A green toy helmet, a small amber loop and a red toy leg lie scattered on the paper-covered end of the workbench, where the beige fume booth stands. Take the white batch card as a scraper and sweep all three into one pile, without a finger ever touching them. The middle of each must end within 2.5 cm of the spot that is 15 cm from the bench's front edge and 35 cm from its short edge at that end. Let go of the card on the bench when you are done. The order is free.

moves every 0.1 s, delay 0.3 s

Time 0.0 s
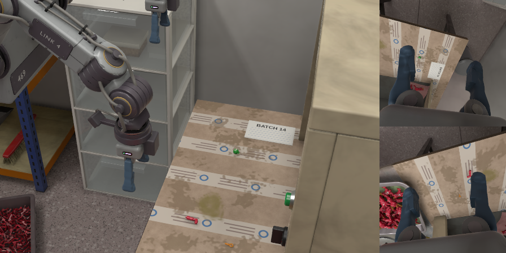C539 R475686442500600500524500597072e423599462 L483662539500600500524500597072e450597587

hold
B503496495
B510485483
B518471467
B525459455
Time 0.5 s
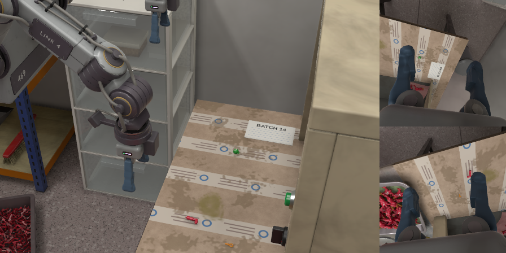C539 R475686442500600500524500597072e423599462 L483662539500600500524500597072e450597587

B528454449
B526457452
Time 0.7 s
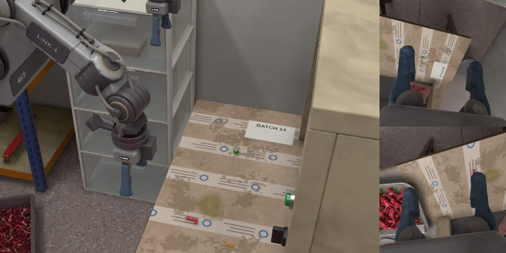C539 R474687437500600500526500596072e422599459 L484662533500600500526500596072e452597584

B521467462
B512481478
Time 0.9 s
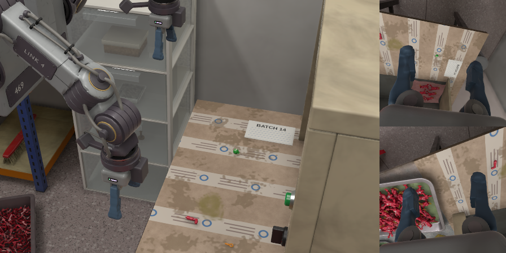C539 R470686420500600500533500594072e420599448 L487662516500600500533500594072e457597571

hold
hold
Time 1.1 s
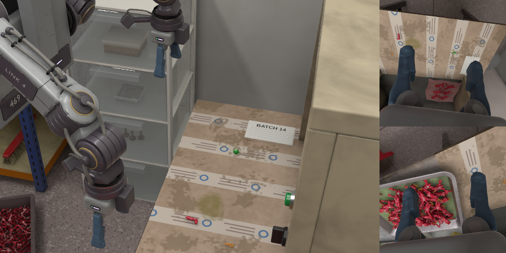C539 R466686405500600500539500592072e417599436 L489662499500600500539500592072e463597556

hold
hold
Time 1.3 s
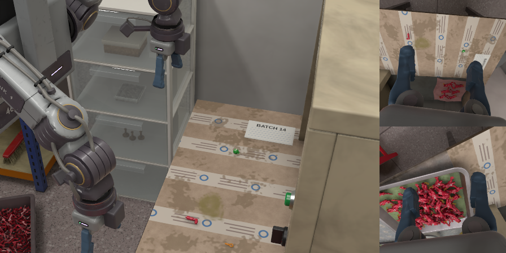C539 R464686399500600500542500591072e416599429 L490662492500600500542500591072e466597547

hold
hold
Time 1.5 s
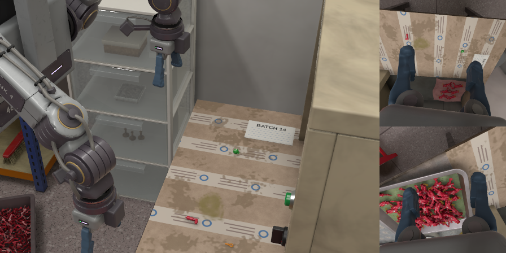C539 R463687401500600500541500591072e415599429 L489662494500600500542500591072e466597547

hold
L509506504500498498500
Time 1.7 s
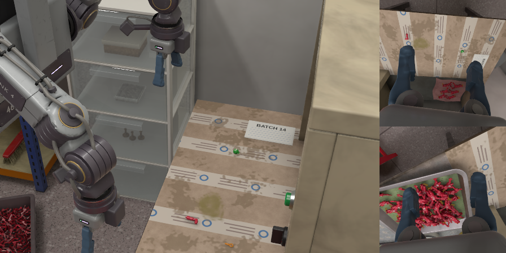C539 R464686401500600500541500591072e415599430 L489662494500600500542500591072e466597548

L520514508500496496500
L534524515499493493500
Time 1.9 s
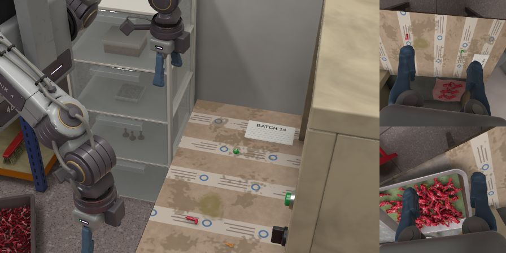C539 R464686401500600500541500591072e415599430 L489662494500600500542500591072e466597548

L545531520499491491500
L553536523499489489500
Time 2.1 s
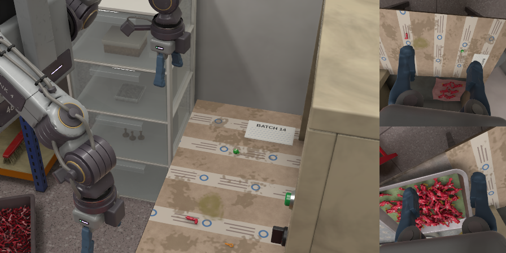C539 R464686401500600500541500591072e415599430 L490662494501600500541500591072e466597548

L556539525499488488500
L558540525499488487500
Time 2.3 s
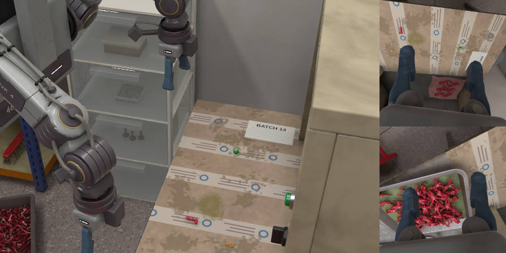C539 R464686401500600500541500591072e415599430 L494665496503600500539499592072e468599549

L558540526498488487500
L558540526498488487500
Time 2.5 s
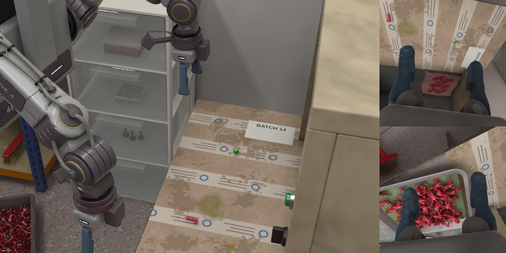C539 R464686401500600500541500591072e415599430 L504672500510600500532497595072e471601550

L558540527499487487500
L558540527499487487500
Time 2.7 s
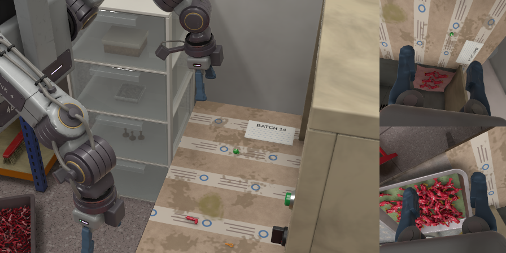C539 R464686401500600500541500591072e415599430 L513678504516599500525496597072e475604551

L558540526499487486500
L558540526499488486500
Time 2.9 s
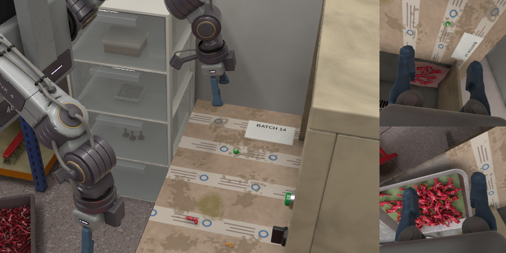C539 R464686401500600500541500591072e415599430 L522684508522598500519496598072e478607552

L558539526499488486500
L558539526498488487500
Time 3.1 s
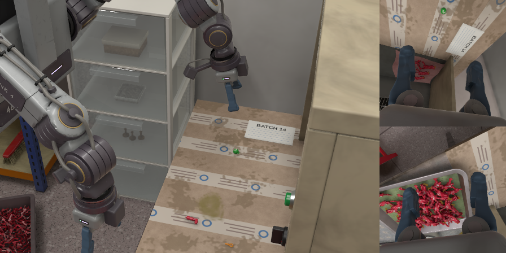C539 R464686401500600500541500591072e415599430 L531691512528596502512495599072e482611552

L557540526498488487500
L554541525499488487500
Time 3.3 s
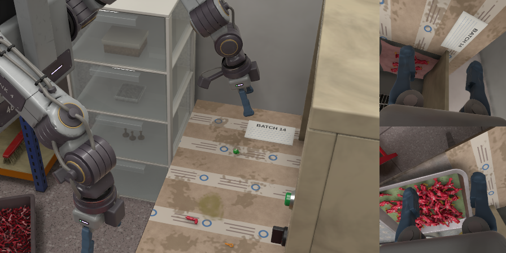C539 R464686401500600500541500591072e415599430 L540697516535594503505495600072e485616552

L551543524499489487500
L545544521499490488500
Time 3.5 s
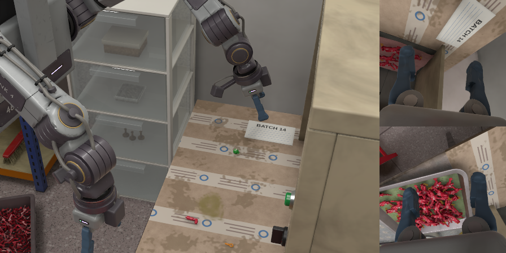C539 R464686401500600500541500591072e415599430 L546701519539592505500495600072e488621551

L539544518499491489500
L530539514499492491500
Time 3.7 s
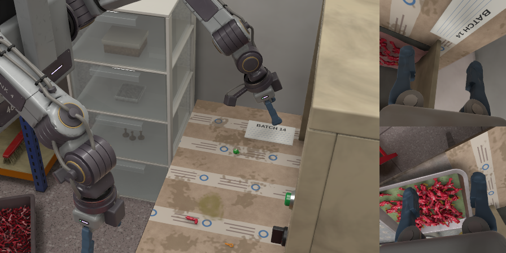C539 R464686401500600500541500591072e415599430 L557710524545589507491497600072e491627550

L521531509499494493500
L512520505
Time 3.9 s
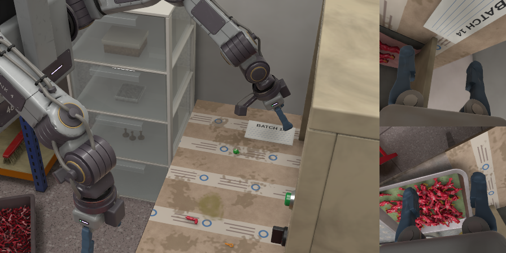C539 R464686401500600500542500591072e415599430 L564716527550586510485498599072e493635548

L506510502500498497500
L503504501
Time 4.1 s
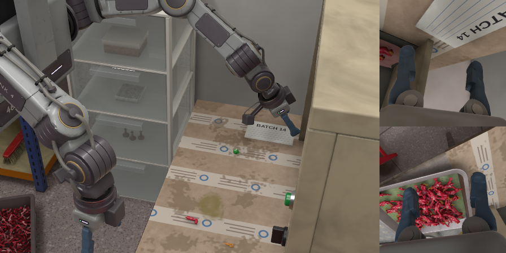C539 R464686401500600500541500591072e415599430 L569723529553584512481499598072e495642546

hold
hold
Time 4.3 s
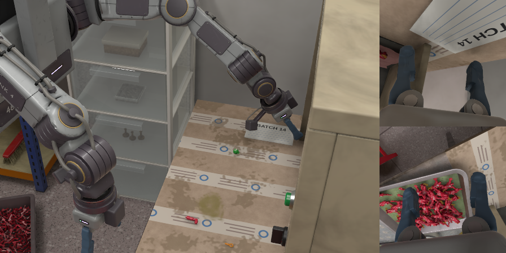C539 R464686401500600500541500591072e415599430 L570726530555583512479499598072e495647544

hold
L500501500
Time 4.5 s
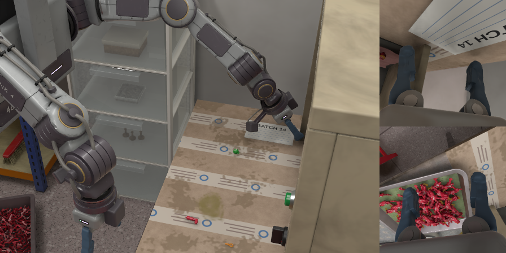C539 R464686401500600500541500591072e415599430 L571726530556582513478500598072e495648544

L500504500
L501507499
L501507499
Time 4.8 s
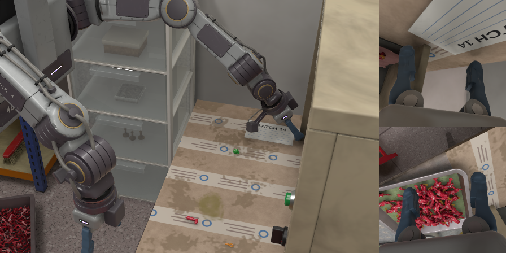C539 R464686401500600500541500591072e415599430 L571726530556582513478500598072e495648544

L499505499
L495501499500501500500
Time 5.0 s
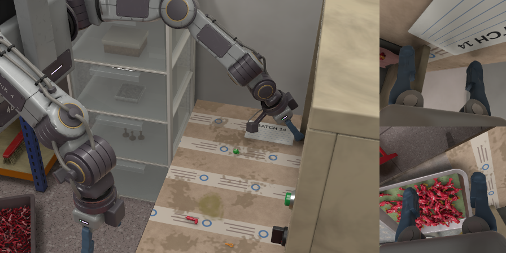C539 R464686401500600500541500591072e415599430 L571727530556582513478500598072e495648544

L488499498500503500500
L480499498500507500500
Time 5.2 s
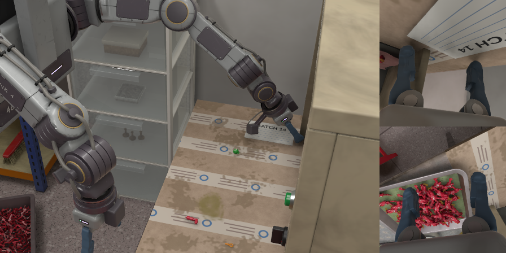C539 R464686401500600500542500591072e415599430 L571728530556582513478500598072e495650543

L473500499500512500500
L465502501500516500500
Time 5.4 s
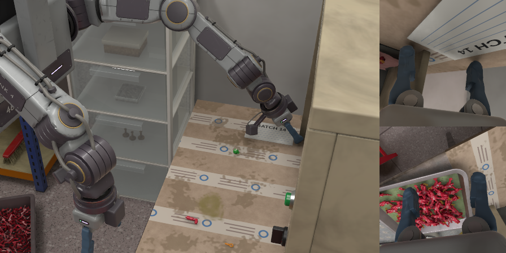C539 R464686401500600500541500591072e415599430 L571728530556582513479500598072e495650543

L459501502499519500500
L454501502499520500500
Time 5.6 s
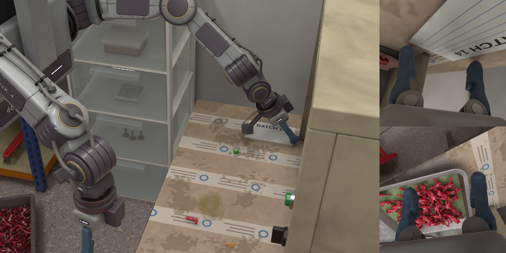C539 R464686400500600500541500591072e415599430 L567728530556582511482499598072e495647545

L452501503499520501500
L452501503500520501500
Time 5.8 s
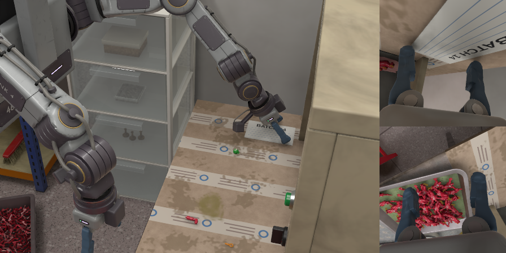C539 R464686401500600500541500591072e415599430 L562728530557582506491499600072e495643549

L452501503500520501500
L452501504500519500500
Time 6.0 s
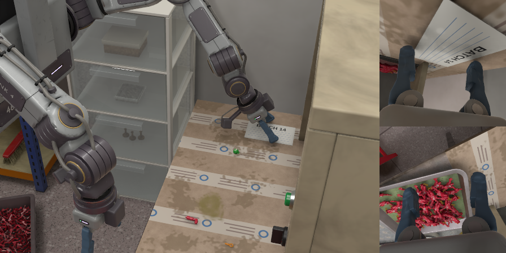C539 R464686401500600500541500591072e416599430 L555728530558582499502500600072e495638555

L451502505500518500500
L451502505500517501500
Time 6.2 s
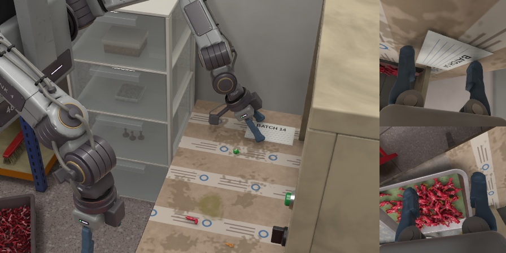C539 R464686401500600500541500591072e416599430 L548729531557582493513500599072e493635560

L452501505500517501500
L453501505500517501500
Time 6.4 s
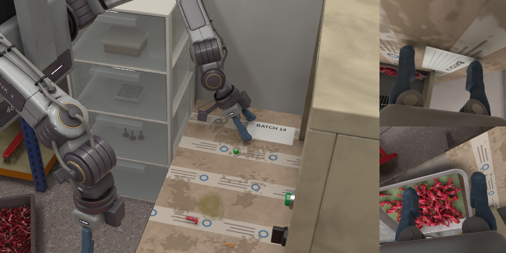C539 R464686401500600500541500591072e416599430 L540729531556582487523499597072e492632564

L455501506500516500500
L461501505499513500500
